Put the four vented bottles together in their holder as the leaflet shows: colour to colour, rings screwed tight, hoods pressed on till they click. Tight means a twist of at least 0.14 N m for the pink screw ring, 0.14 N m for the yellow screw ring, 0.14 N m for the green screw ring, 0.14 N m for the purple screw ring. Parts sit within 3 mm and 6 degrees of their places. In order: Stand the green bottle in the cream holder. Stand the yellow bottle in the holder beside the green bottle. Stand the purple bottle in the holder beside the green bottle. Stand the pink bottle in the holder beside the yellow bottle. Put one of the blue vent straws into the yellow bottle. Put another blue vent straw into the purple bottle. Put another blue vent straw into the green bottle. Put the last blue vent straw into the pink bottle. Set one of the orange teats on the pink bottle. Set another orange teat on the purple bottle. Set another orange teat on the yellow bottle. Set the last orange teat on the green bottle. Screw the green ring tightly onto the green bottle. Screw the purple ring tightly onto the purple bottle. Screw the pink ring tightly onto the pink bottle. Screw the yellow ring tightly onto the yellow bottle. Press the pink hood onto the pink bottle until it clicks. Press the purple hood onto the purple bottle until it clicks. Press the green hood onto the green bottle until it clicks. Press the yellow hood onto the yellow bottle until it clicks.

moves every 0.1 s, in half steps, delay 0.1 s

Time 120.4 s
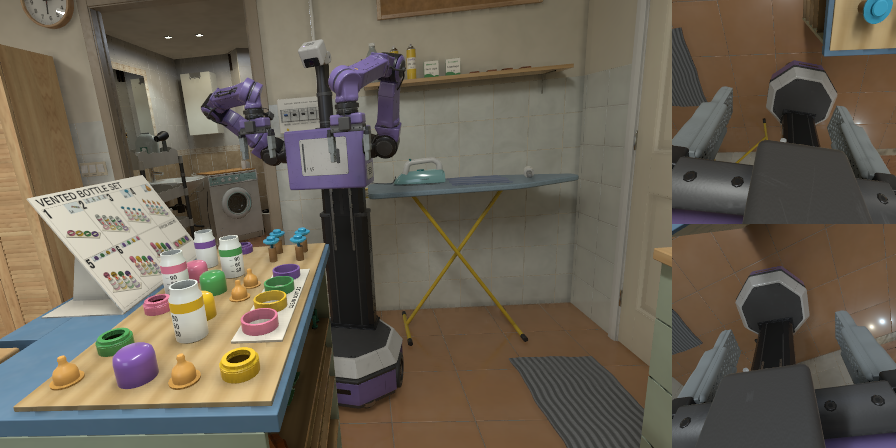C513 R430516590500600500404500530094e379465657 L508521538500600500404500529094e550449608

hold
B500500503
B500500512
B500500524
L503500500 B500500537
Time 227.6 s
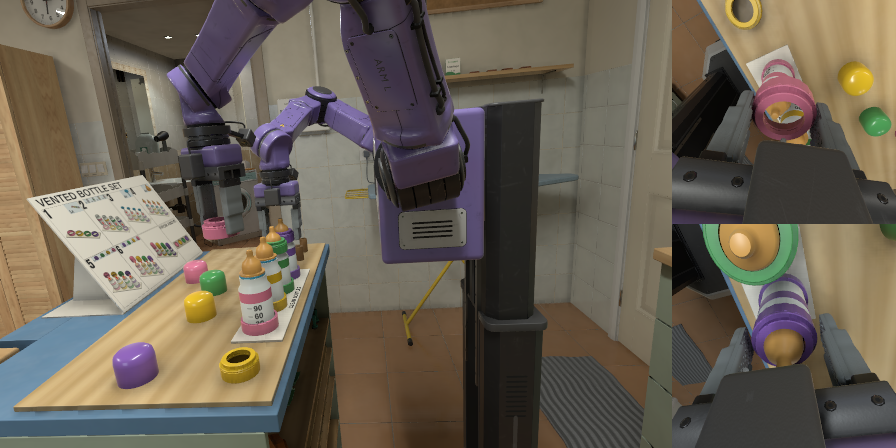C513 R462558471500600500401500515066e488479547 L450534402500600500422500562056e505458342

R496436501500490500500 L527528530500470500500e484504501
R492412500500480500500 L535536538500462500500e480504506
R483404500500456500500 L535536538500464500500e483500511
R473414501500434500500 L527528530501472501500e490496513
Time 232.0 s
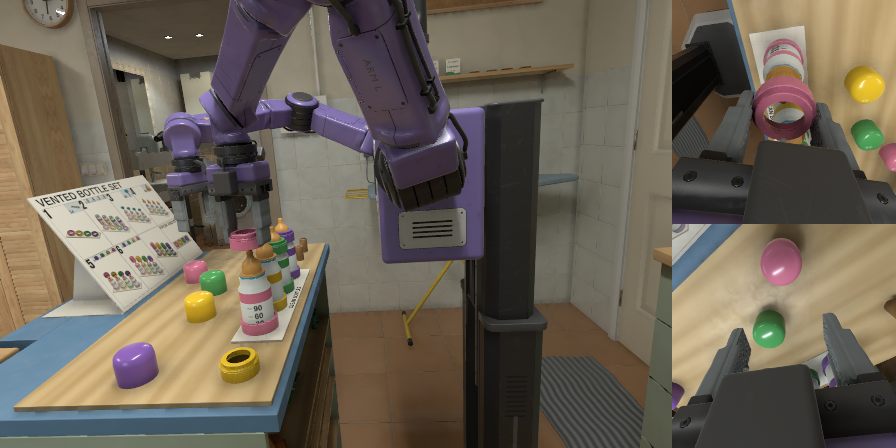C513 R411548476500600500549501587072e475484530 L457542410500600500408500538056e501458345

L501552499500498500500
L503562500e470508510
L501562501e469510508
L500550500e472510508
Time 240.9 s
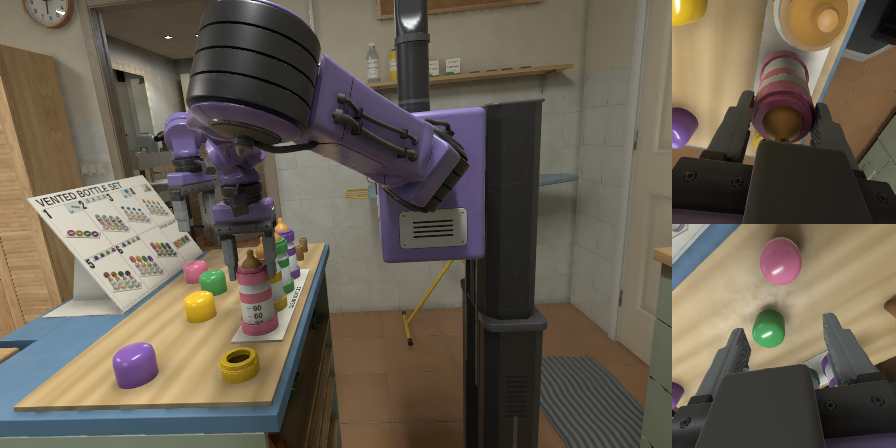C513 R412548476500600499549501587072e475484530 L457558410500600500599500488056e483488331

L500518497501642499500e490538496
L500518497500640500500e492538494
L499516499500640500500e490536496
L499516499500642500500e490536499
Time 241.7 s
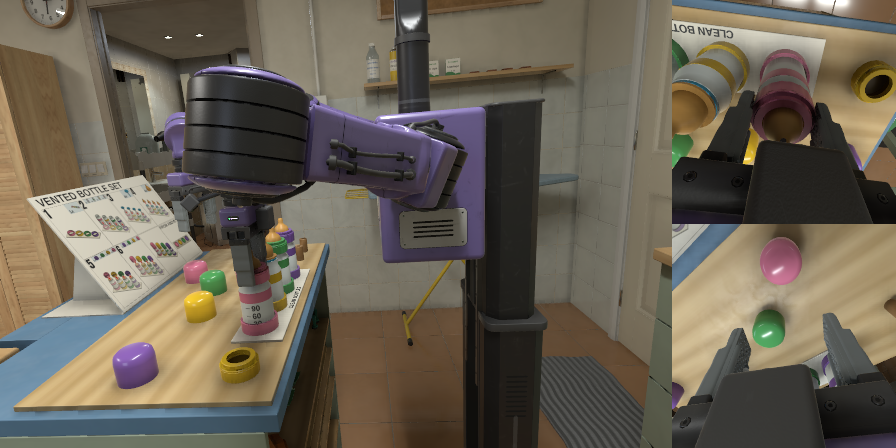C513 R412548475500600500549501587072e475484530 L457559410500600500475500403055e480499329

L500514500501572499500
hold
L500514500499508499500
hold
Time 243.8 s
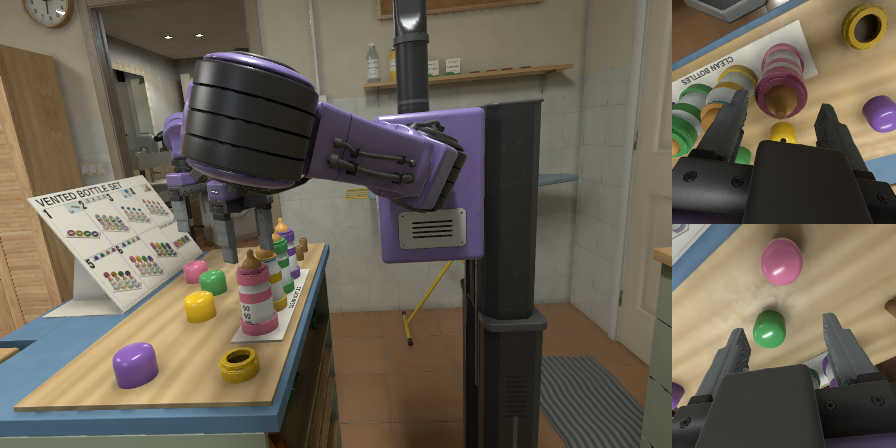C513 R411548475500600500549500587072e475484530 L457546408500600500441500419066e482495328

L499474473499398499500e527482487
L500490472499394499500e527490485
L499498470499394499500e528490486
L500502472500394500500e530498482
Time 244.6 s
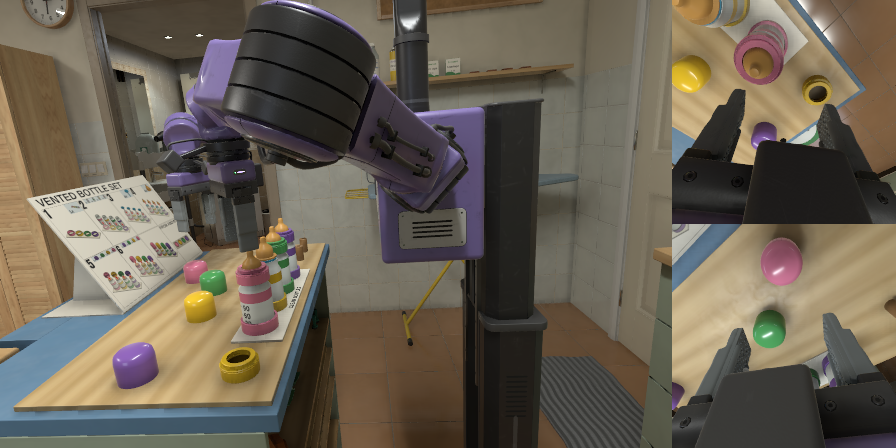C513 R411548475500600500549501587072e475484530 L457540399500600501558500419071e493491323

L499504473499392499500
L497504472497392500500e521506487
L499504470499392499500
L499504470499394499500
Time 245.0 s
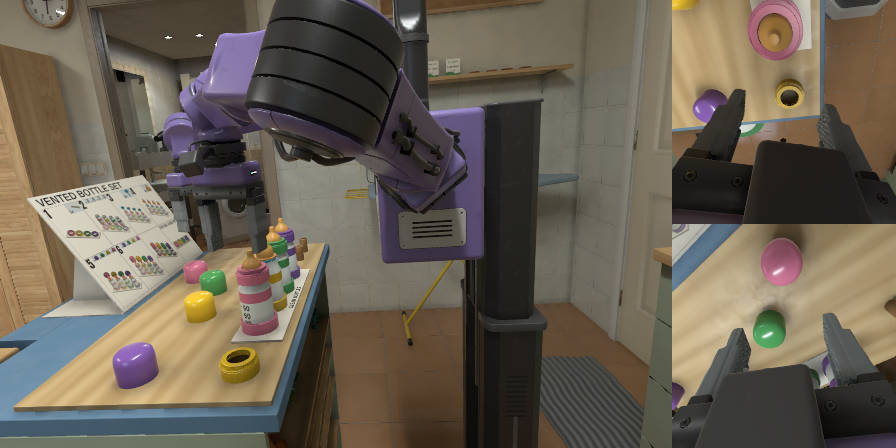C513 R411548476500600499549501587072e475484530 L456541394500600500596500471071e497491321

L500504472500394500500
L499504473499394501500
L499504473499392501500
L499502473499392499500
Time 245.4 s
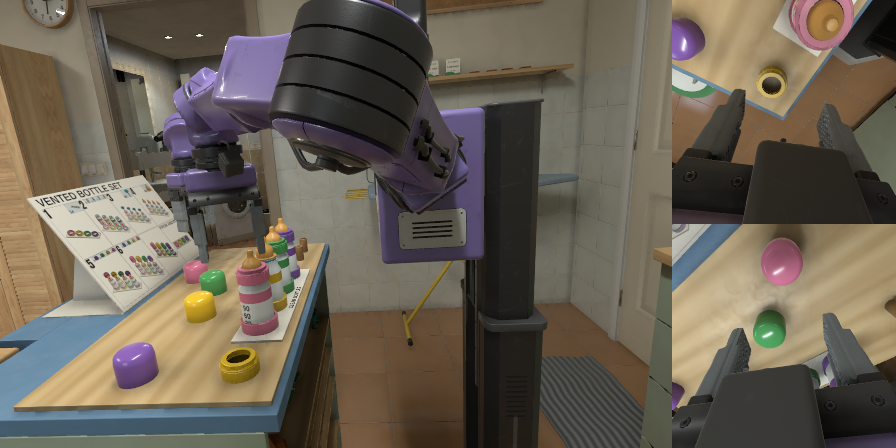C513 R411548475500600500549500587072e475484530 L456542389500600500594500535071e502492319

L500504472499392499500e517518489
L500508472499394499500e514530486
L500516472500394500500e513538487
L499534473500398500500
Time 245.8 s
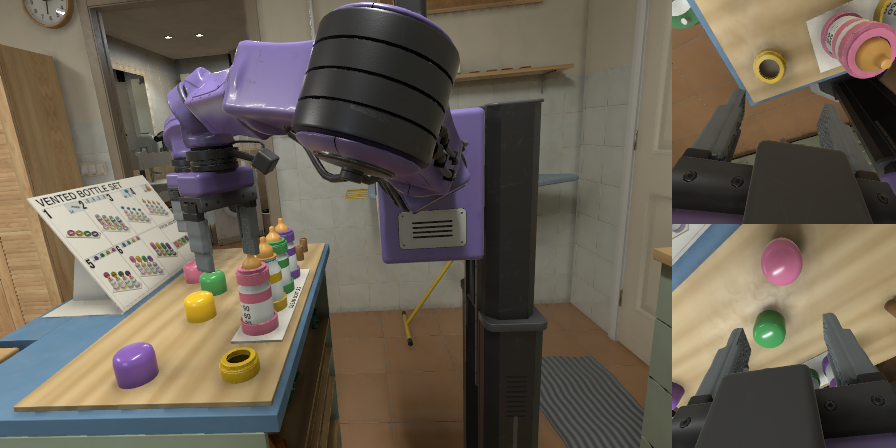C513 R411548476500600499549501587072e475484530 L456542384500600500553500585071e505495317

L500554475500404500500
L499578479499420499500
L500596483500436500500
L500608489500456500500
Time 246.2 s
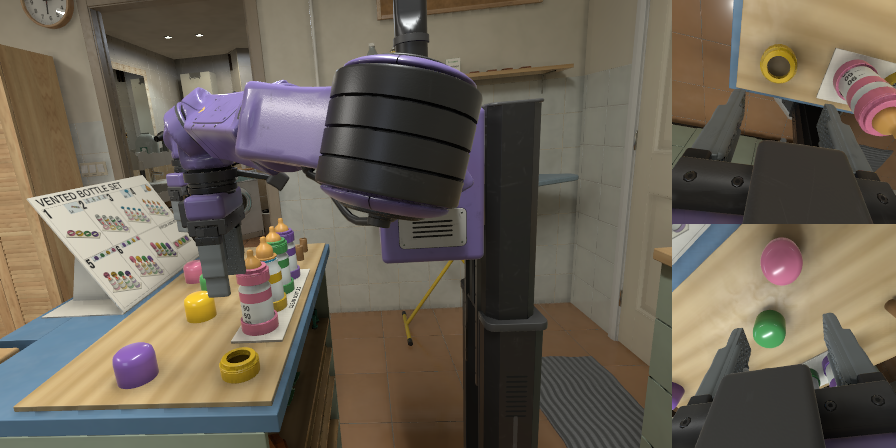C513 R411548475500600500549501587072e475484530 L456551380500600500497500600071e508502314

L501608493499472501500
L500588497
L501562499499496501500
L500532500
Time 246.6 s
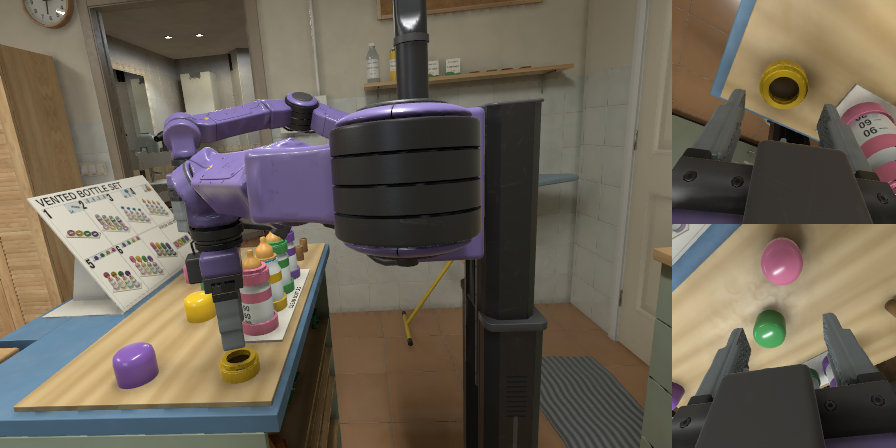C513 R411548475500600500549500587072e475483530 L456569378501600500475501597071e508508313

hold
hold
hold
L501506501
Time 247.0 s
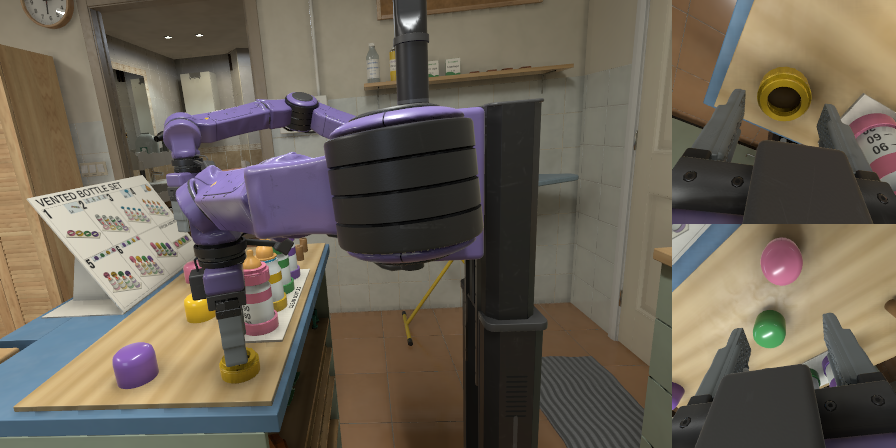C513 R411548475500600500549500587072e475483530 L456573378500600500475500597071e508508313

L503516503
L503532503
L501542501
L500540500
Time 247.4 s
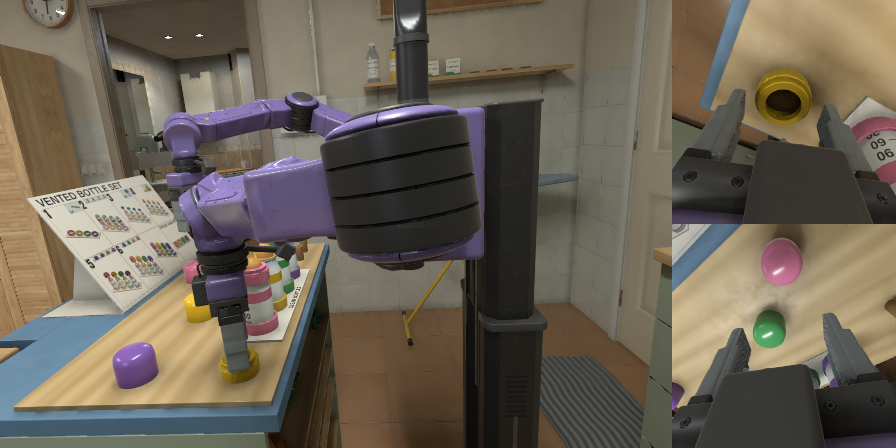C513 R411548475500600500549500587072e475483530 L456578378500600500475500597071e507508314

L500530500
L500516500
hold
hold
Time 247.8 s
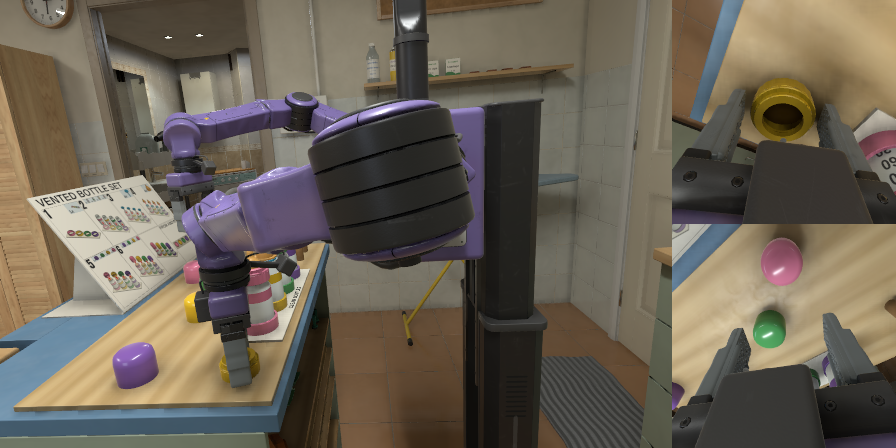C513 R411548475500600500549500587072e475483530 L456582378500600500475500597071e506508314

L500498500501500501460
L500498500500500500460
L500500500500500500460
L500500500500500500490
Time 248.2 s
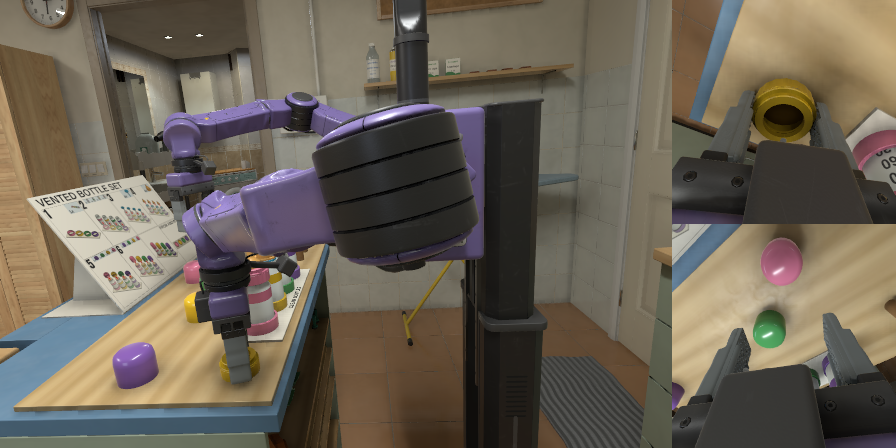C513 R411548475500600500549500587072e475483530 L456582378500600500475500597055e507509314

R499502501 L500498500500500500490
R494508506 L500486500500500500490
R487520510501500499500 L500472500
R473542518 L500442503
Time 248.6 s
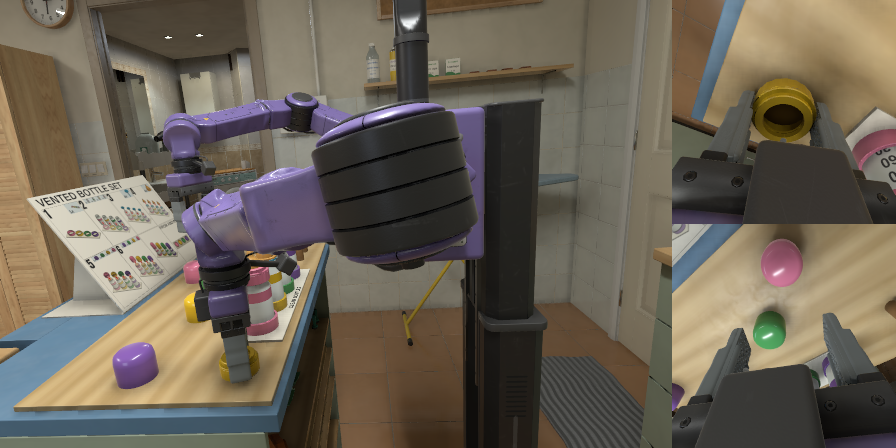C513 R411549476500600500549500587072e475484530 L456580378500600500475500597055e507508314

R463562525 L500416506500498500500
R460580528 L500392508500496500500
R467584524 L500382514500494500500
R479572515 L500378525500490497500
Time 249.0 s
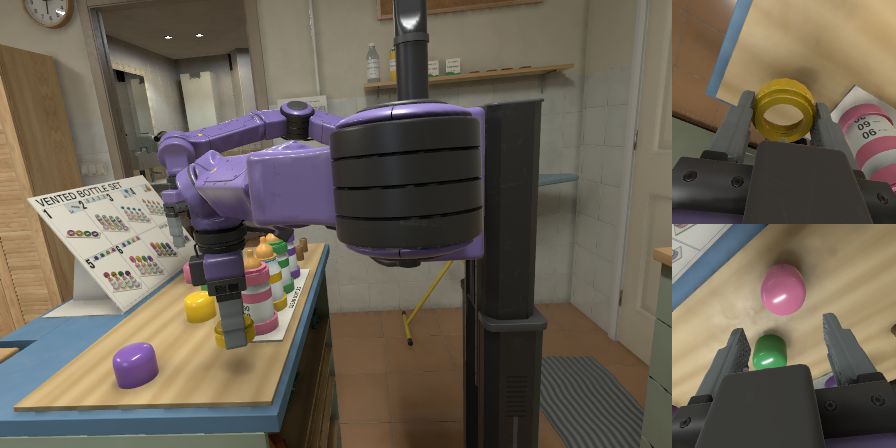C513 R405559480501600500549499587072e472489528 L456566379499600500474500597055e509508313

R490550507 L503380537500486497500e476422521
R497526503 L502390554500480497500e464414529
L505406568500476500500e462414538
L505430585500468500500e454406551
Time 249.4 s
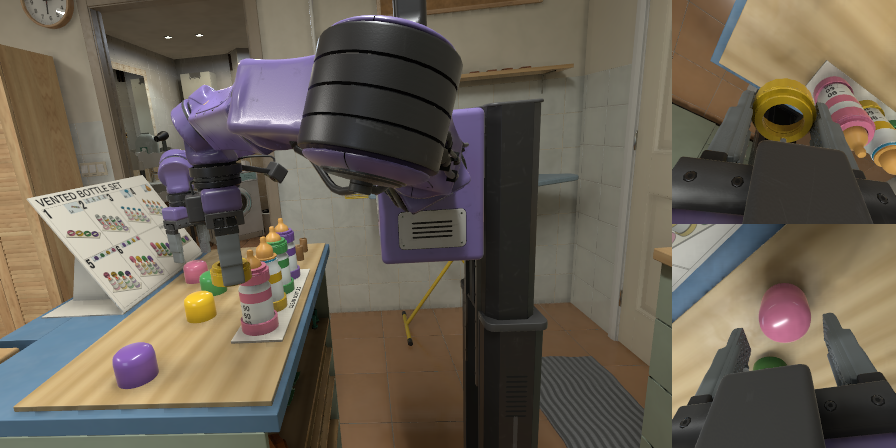C513 R403568481501600500549499587072e470495528 L456545386500600500465500594055e505496316

L505454599500464500500e451404562
L505476610501460499500
L505490616503458500500
L505500619503456500500e450420594
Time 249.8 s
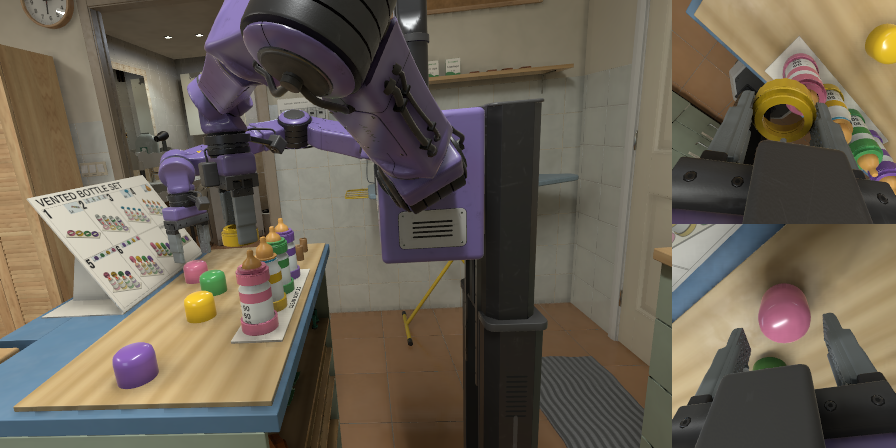C513 R403568481500600500549500587072e470495528 L457538403500600499446501584055e497479327

L506502617503456500500e454428601
L506508612503458500500e462434604
L506512600503462500500e470446597
L505520574503472500500e478468572
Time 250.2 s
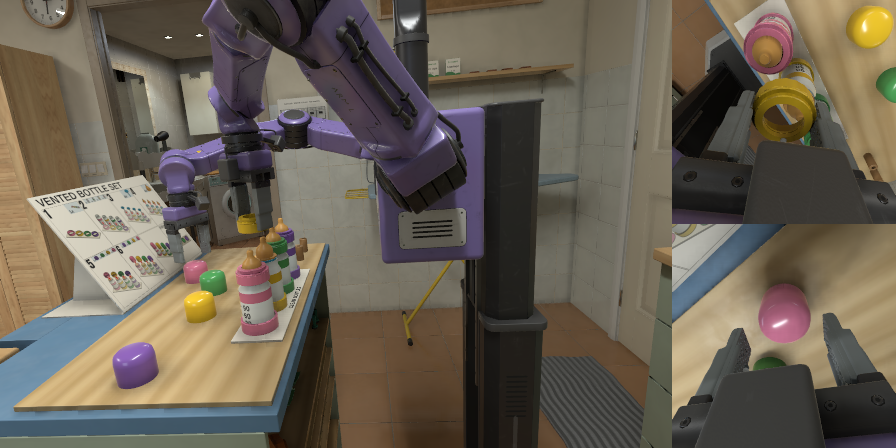C513 R403568481500600500549500587072e470495528 L458538422501600499426501567055e489465344

L502522545503484500500e481488544
L500518520
hold
hold
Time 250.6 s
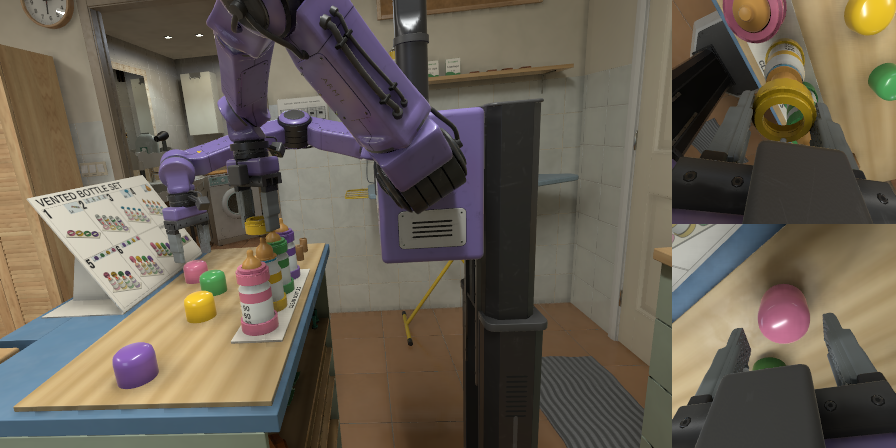C513 R403568481500600500549500587072e470495528 L459541430501600500420500560055e486461355

hold
hold
L501510501
R500502500 L500520500499498501500
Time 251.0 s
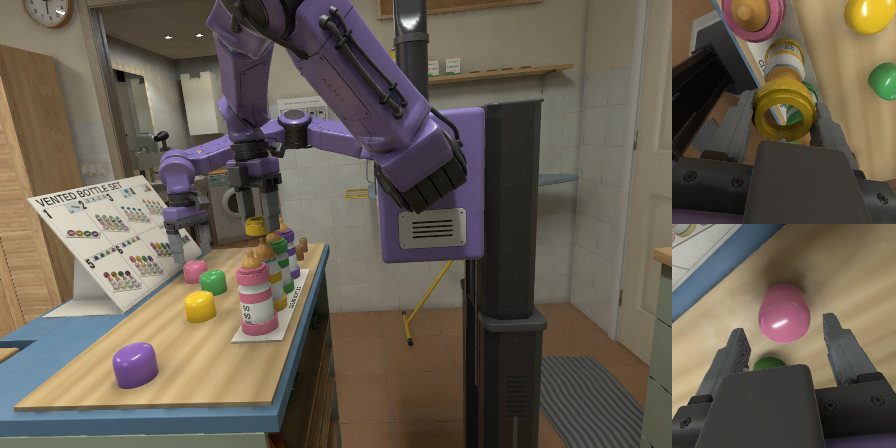C513 R403568481500600500549500587072e470495528 L459542430500600500420500560055e485461355

R500510500 L501540499
R501522501 L500552500499500501500e480512508
R501542501 L501562501e473518510
R501556501 L500562500
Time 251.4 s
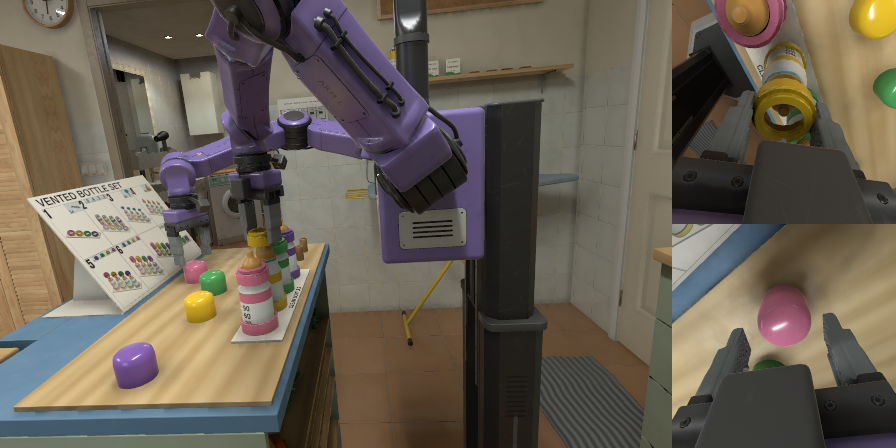C513 R403571482500600500549500587072e470497528 L459550430500600499420500560055e482463357

R500554500 L500550500
R500542500 L500536500
L500518500
R500508500500500503460 L501508499500502500500
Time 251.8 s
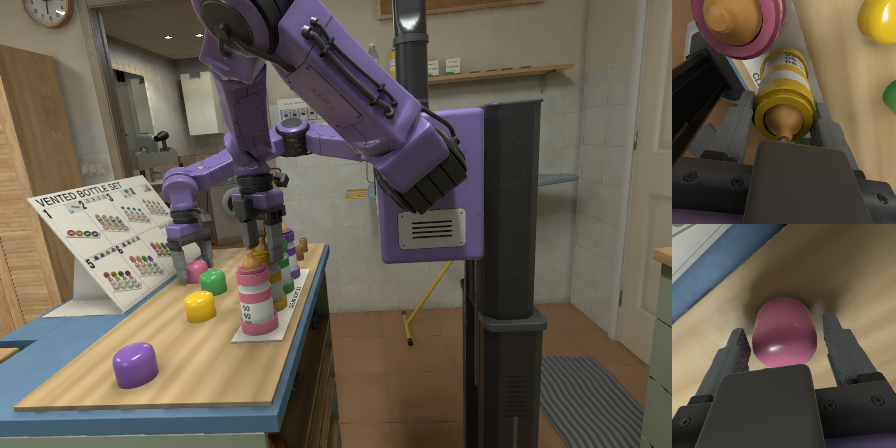C513 R403579482501600500549499587072e469500528 L459557430500600499420500560055e480464358

R499502501500500503460
R497502500500500500460
R499502501500500500490 L500508500
R499498499500500500490 L500508500500508500500
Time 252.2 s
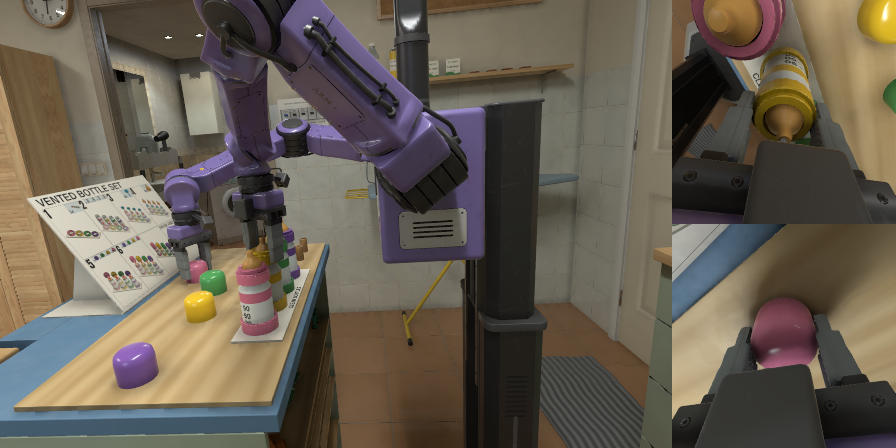C513 R403579482500600500549500587056e469501528 L459557430500600500420500560055e480464358

R500490500500500500490 L500508500500546500500e483526486
R499476499 L500510500501592499500e471544473
R499450499 L500510500501628499500e465558467
R499424499 L500510500501640499500e466560469
